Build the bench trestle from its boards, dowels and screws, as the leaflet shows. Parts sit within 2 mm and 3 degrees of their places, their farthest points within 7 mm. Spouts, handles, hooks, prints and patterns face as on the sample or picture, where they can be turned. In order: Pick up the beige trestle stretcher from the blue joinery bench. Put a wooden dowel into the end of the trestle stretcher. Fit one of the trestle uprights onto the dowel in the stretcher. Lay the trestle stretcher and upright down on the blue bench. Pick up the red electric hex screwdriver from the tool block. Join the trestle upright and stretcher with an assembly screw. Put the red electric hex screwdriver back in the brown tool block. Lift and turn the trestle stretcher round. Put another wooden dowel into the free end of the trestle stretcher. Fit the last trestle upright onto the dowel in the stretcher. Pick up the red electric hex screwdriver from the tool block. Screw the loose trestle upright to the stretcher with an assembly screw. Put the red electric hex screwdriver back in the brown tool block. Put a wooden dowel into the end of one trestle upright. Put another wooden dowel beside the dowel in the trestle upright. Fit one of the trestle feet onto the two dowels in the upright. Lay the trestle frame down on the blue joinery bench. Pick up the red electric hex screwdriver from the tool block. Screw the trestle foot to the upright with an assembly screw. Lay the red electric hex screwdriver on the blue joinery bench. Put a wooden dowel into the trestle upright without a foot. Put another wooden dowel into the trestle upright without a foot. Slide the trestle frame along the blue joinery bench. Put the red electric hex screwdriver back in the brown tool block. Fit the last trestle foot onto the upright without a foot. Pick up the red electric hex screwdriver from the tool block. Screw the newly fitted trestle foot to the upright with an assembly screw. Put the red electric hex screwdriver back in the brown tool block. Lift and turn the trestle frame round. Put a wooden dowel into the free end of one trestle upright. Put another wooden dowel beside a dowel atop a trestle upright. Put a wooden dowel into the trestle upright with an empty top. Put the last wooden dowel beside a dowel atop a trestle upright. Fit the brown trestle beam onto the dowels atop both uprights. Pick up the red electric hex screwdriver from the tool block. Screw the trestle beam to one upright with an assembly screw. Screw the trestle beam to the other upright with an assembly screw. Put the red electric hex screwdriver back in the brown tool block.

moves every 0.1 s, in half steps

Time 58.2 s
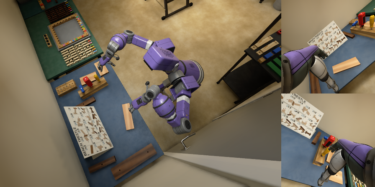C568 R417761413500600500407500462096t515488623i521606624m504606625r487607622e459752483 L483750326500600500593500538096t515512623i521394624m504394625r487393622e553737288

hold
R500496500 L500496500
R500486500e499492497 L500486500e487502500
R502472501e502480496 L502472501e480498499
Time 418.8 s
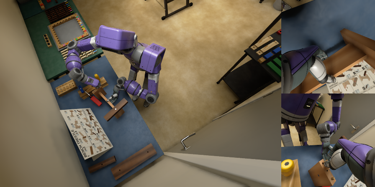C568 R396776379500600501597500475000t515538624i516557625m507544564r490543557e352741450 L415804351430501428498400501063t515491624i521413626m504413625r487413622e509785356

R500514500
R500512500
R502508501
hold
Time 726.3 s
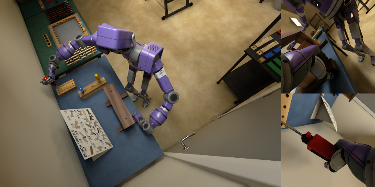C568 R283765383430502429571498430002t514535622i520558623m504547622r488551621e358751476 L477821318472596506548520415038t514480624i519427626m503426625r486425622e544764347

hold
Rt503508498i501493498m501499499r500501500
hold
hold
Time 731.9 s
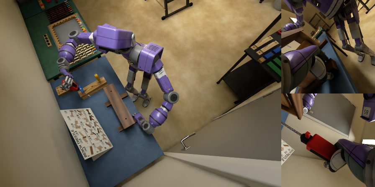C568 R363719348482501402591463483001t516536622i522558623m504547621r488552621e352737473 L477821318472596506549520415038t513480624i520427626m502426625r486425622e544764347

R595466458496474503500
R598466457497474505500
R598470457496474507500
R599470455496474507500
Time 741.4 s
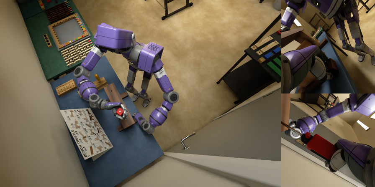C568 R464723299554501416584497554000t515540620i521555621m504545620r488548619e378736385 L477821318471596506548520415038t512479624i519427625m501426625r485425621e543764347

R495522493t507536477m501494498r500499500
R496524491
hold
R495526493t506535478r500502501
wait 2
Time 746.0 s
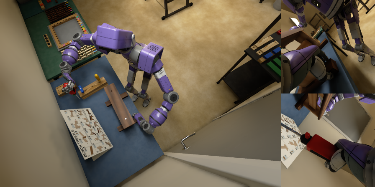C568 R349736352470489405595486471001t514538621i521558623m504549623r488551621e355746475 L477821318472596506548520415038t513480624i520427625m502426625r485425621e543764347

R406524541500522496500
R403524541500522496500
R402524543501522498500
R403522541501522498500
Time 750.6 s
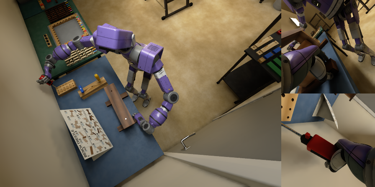C568 R275764385430501429571498430001t514538621i521558623m504549623r488551621e354748470 L477821318472596506548520415038t513480624i520427625m502426625r485425621e543764347

hold
hold
Rt502507498i500493498
hold
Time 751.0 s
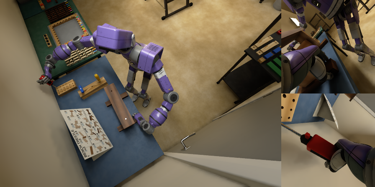C568 R275765385430501429571498430001t514538621i521558623m504549623r488551621e354749470 L477821318472596506548520415038t513480624i520427625m502426625r485425621e543764347

hold
hold
R500488500
R500476500
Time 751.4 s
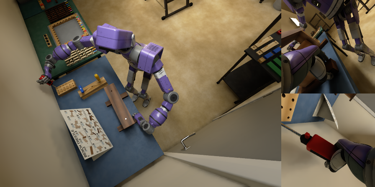C568 R275763385430501429571498430001t515538621i521558623m504549623r488551621e354748470 L477821318472596506548520415038t513480624i520427625m502426625r485425621e543764347

R500462500
R500456500
R500446500 Lt509450475i501531489r501506499
R501438498
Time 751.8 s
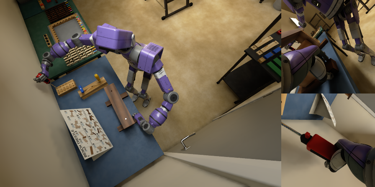C568 R275754384430500429571498430001t515538621i521558623m504549623r488551621e354744473 L477821317472596506548520415038t514480624i522428626m502426625r485425621e543764347

R515430492498492499500
R534424482496484498500 Lt508449475i497529490
R555428473495474497500
R572438466495466497500
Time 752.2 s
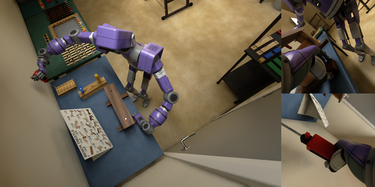C568 R284739379441499420580495441001t515538621i521558623m504549623r488551621e352737475 L477821317471596506549520415038t514480624i524428626m503426625r485425621e543764347

R586446466496462500500
R591450469496460500500
R595454471498460499500
R598458473498462499500
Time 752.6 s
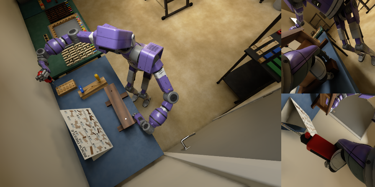C568 R304729372465497406594494466001t515538621i521558623m504549623r488551621e351734474 L477821317472596506549520415038t514480624i524428626m503426625r485425621e543764347

R602462475499464502500
R603466477500464500500
R602468479502464501500
R604470478502466501500
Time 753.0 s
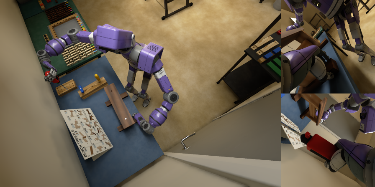C568 R327722367491497400599495491001t515538621i521558623m504549623r488551621e351733473 L477821317472596506549520415038t514480624i524428626m503426625r485425621e543764347

R605470481502468501500t500506499
R606472484504470500500
R604470487504472500500 Lt509449475i497530489r501506499
R605472490504474500500
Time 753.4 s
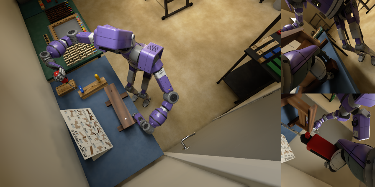C568 R351716363512499401599495512002t515537622i521558623m504549623r488551621e350733471 L477821317472596506549520415038t514480624i524428626m503426625r485425621e543764347

R606472493504474502500
R608472494502476501500
R608472496503478499500
R608474501504478500500
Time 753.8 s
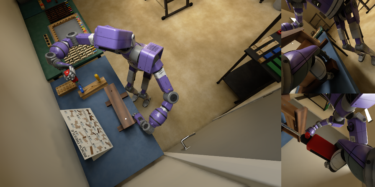C568 R375710362529501404596495529002t515537622i521558623m504549623r488551621e349734467 L477821317472596506549520415038t515480624i524428626m503426625r486425621e543764347

R611474505503480499500
R608478505503482499500
R610480506503482499500
R612484507500482500500
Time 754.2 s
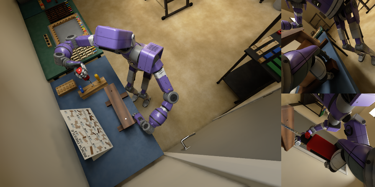C568 R395706363540502408592494540002t515537622i521558623m504549623r488551621e348736461 L477821317472596506549520415038t515480624i524428626m503426625r486425621e543764347

R605490506498484499500
R597494504501486498500
R576496502501490498500
R554498501500492500500
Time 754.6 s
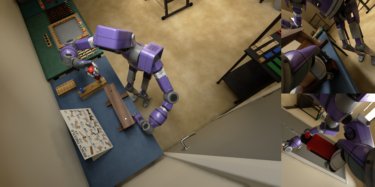C568 R418705364549501413587494549002t515537622i521558623m504549623r488551621e347738452 L477821317472596506549520415038t515480624i524428626m503426625r486425621e543764347

R527500501 Li496531489m501520493r501507499
R509500500500498500500
hold
hold
Rt499508498m500499500
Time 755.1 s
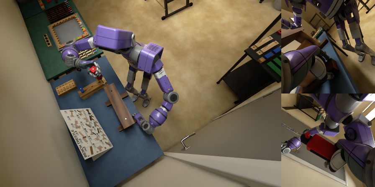C568 R420705364551501414586494551002t515537622i521558623m504549623r488551621e347739450 L477821318471596506549520415038t515480624i525428626m503426625r486426621e543764347

hold
hold
hold
hold
hold
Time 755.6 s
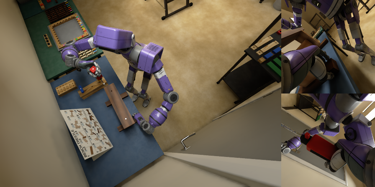C568 R420705364551501414586494551002t514537622i521558623m504550623r488551621e347739450 L477821318471596506549520415038t515480624i525428626m503426625r486426621e543764347

R517502489501500503500
R534506475 Lt509449475i495532488r502507499
R546510465501500503500
R548512465503500504500 L502500501
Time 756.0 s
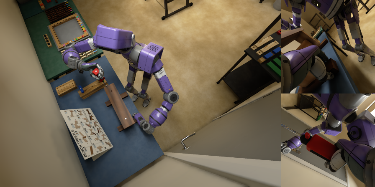C568 R426706359551502414586495551002t514537622i521558623m504550623r488551621e348739443 L477821318472596506548520415038t514480624i517428625m503426625r486425621e543764347

R538516475t501507498 Li503531489r501507499
R525520484
R510522494
R504520497
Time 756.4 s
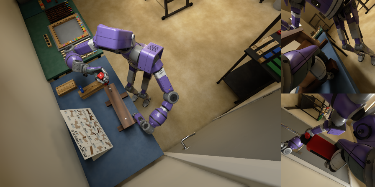C568 R432711355551503414586495551001t514538622i521558623m504550623r488551621e348740437 L477821318472596506548519414038t514480624i518427625m503426625r487425621e543764347

R500512500
hold
hold
Rm500497499
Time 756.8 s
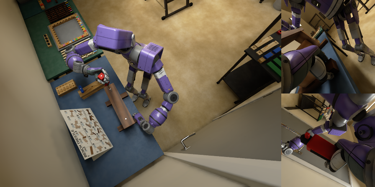C568 R432712355551503414586495551001t514538622i521558623m504550623r488551621e349741437 L477821318472596506548520414038t514480624i518427625m503426625r487425621e543764347

R502500501t501511497i499491498m500496498r500499500
R502512501t504526488i499483493m501492495r500497499 L502504501
R500524500t506537479i498476488m501489493r501495498 L502508501
R498526499i498476488r500498499 L500512500
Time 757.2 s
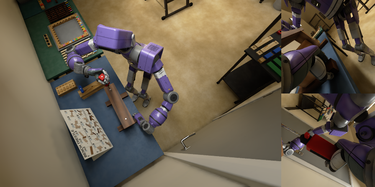C568 R432716355551503414586495551000t515541620i522555621m505548621r489548619e349742438 L477821318471596506548520414038t514480624i518427625m503426625r487425621e543764347

R498520499t505533481i498480490m500489494r500501500 L500516500t508449475r500507499
R499518497i498482492m500490495
R499518497r500501500 L502516501
R499518497r500498499
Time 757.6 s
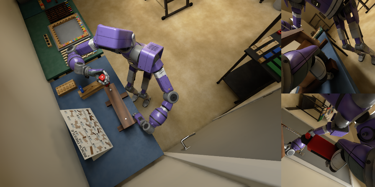C568 R432717355550503414586495550000t513541620i520554620m505548622r488549620e349744439 L477821318471595506548520414038t514480624i518427625m503426625r486425621e543764347

R499518497t508536478i500483494m500491496r500497499 L500516500
R500518496
R500518496i500482493r500500501 Lt507450475i502532488m502518494r502508499
Rr500503501
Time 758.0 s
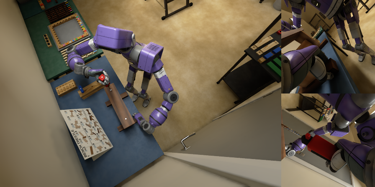C568 R431718355551504414586496551000t512541620i520555621m503548622r488548619e349743439 L477821318471595506548520415038t514480624i518427625m503426625r487425621e543764347

R499518497r500504502
hold
R501516498498502499500r500499499
R502516496
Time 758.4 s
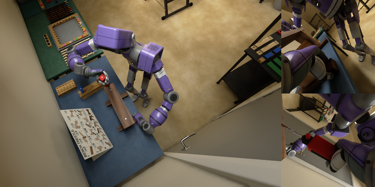C568 R431719355551505414586496551000t512541620i520555621m503548622r488550620e349744439 L477821318471595506548520415038t514480624i518427625m504426625r487425621e543764347

R500516496
R499516497r501497499
R499516497
hold
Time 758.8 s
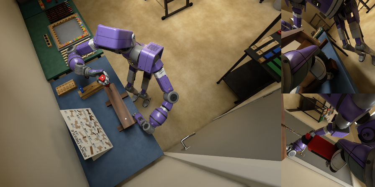C568 R431719355551504414586496551000t512541620i520555621m503548622r488548619e349744439 L477821318471595506548520415038t514480624i518427625m504426625r488425621e543764347

Rr500499500
hold
hold
Rr500501500
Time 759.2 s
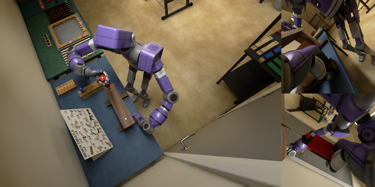C568 R431720355552504414586496551000t512541620i520555621m503548622r488548619e350744439 L477821318471595506548520415038t514480624i518427625m504426625r488425621e543764347

hold
hold
Rr500498499
hold
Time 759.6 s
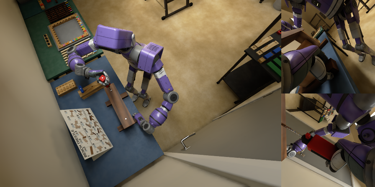C568 R431720355552504415585497552000t513541620i520555621m503547622r488548619e350745439 L477821318471595506548520415038t514480624i518427625m504426625r488425621e543764347

R499508497
R500510496
R500514496t508535478r500501501
R500514496
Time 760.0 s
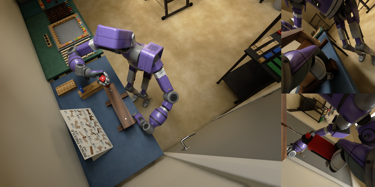C568 R432721355552503415585497552000t513541620i520555621m503547622r488548619e350746439 L477821318471595506548520415038t514480624i518427625m504426625r488425621e543764347

hold
R499514497
hold
R499514497
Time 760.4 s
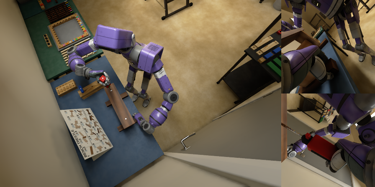C568 R432722355552504415585497552000t513541619i520555621m503547622r488548620e350746439 L477821318471595506548520415038t514480624i518427625m504426625r488425621e543764347

hold
R500514496
hold
R497514496
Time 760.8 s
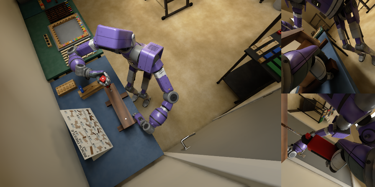C568 R432722355552504415585497552000t513541619i520555621m503547622r488548620e350746439 L477821318471595506548520415038t514480624i518427625m504426625r488425621e543764347

R497514496
hold
R500514496
hold
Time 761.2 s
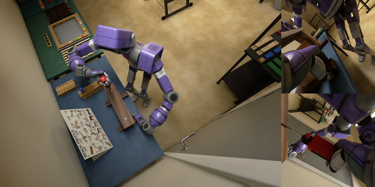C568 R432723355553504415585496553000t512541619i520555621m503547622r488548620e350746440 L477821318471595506548520415038t514480624i518427625m504426625r488425621e543764347

R497514496
R497514496t508535479
hold
R500514496
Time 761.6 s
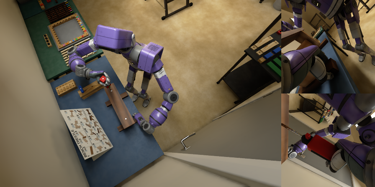C568 R432723355553504415585496553000t512541619i520555621m503547622r488548620e350747440 L477821318471595506548520415038t514480624i518427625m504426625r488425621e543764347

R498514495
R497514496
R497514496
R498514495
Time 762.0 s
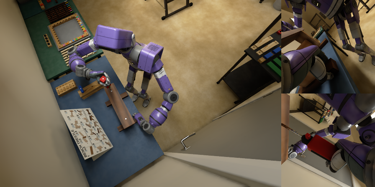C568 R432724355553504415585497553000t512541619i520555621m503547622r488548620e350747440 L477821318471595506548520415038t514480624i518427625m504426625r488425621e543764347

R498516495
hold
R497516496t509535479r500501501
hold
R498518495
R498520495r500502501
hold
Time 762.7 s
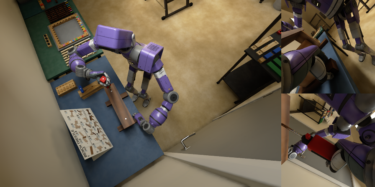C568 R432724355554504416584496554000t512541619i520555621m503548622r488550621e351747439 L477821318471595506548520415038t514480624i518427625m504426625r488425621e543764347

R497520496
R497522496
hold
R498524495
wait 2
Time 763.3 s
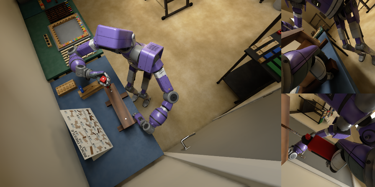C568 R432724355554505416584496554000t511541619i520555621m503548622r488551621e350747439 L477821318471595506549520415038t514480624i518427625m504426625r488425621e543764347

hold
R499512497497506496500
R501504498497504496500
R503500499497496496500
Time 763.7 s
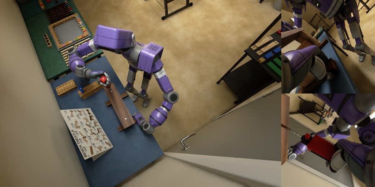C568 R432724355555505417584496555000t512541619i520555621m503548622r488551621e351747439 L477821318471595506548520415038t514480624i518427625m504426625r488425621e543765347

R504500502497488496500 L502514501
R504500502499486497500 L502508501
R504500500501486498500 L502500501
R503500499501490498500 L500500500
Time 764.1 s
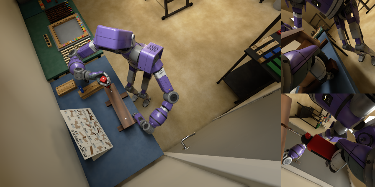C568 R433724356565504424576497565000t513541619i520554621m503547622r488551621e352749435 L477821318471596506549520415038t514480624i518427625m504426625r488425621e544764347

L500500500
hold
hold
R502482501t506530484i500485495m502494497
R499464502t505524489i500489497m502496498 L502500501
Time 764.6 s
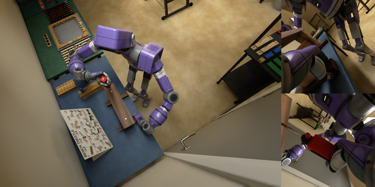C568 R433722356566503425576497565000t514541620i520555621m503547622r488551621e352749434 L477821318471596506548520415038t514480624i518427625m504426625r488425621e543764347

R484454509503502499500t503518493i500492498m501498499
R461458518503504499500t502515495i499493499m500498500r500501500
R435474529500506500500t501513496i499493499m500499500
R419494538500506500500t501512496i499493498
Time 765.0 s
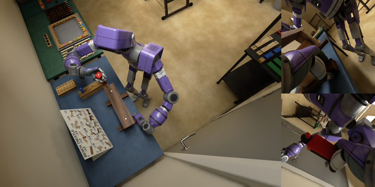C568 R426714360563503423577496563000t514539621i521559623m504549623r488552621e350744439 L477821318471596506548520415038t514480624i518427625m504426625r488425621e543764347

R413520540500506500500t501511497i499492498m500499500r500499499
R417540537500506500500i500493498
R419556536500506500500t501510497
R425562535502504501500t500509497
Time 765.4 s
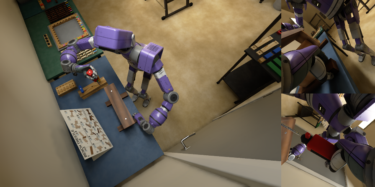C568 R407721368560503420580496560001t514539621i521559623m504550624r488551620e350743459 L477821318471596506549520415038t514480624i518427625m504426625r488425621e543764347

R428566534502504501500e506474569
R428570534501504503500t500508498e506468565
R430570533499506502500
R430570533
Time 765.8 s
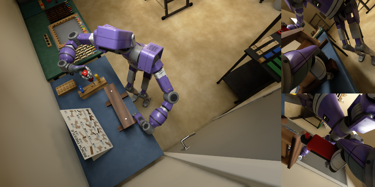C568 R392735375557503418582497557001t513538621i521559623m504550624r488551620e351737472 L477821318471596506549520415038t514480624i518427625m504426625r488425621e544764347

R429572532502504501500
R431568531502506501500
R439566529
R454562523
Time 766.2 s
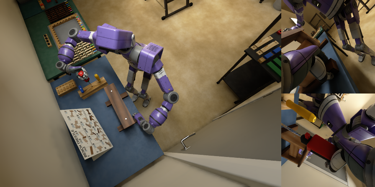C568 R377749382554502416584496554001t513538621i521559623m504550624r488551620e352735476 L477821318471596506549520415038t514480624i518427625m504426625r488425621e544764347

R476552512502502501500
R491544504 Lt508449476
R500524500
R503508499
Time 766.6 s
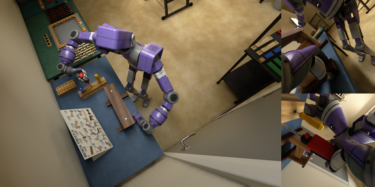C568 R374758383553503415585496553001t513538621i521559623m504550624r488551620e353739476 L477821318471596506549520415038t514480624i518428625m504426625r488425621e544764347

R502500501
hold
R500500500
R502508501502500501500
